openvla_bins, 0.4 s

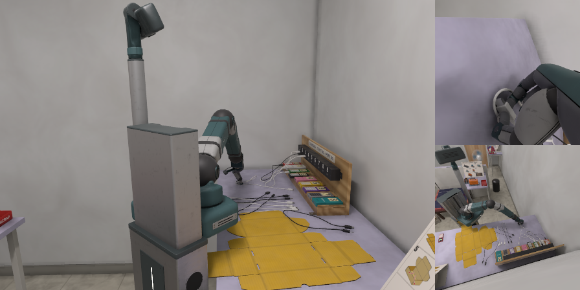R 139 229 1749, 36 90 25, -17 -20 96, 0, tips 19 34 106, 19 54 109, 7 45 62. Base. Camera 580, -3 -98 -20

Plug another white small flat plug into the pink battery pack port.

128 128 128 128 128 128 39 126 110 133 124 151 134 128 128 135 128 128 128
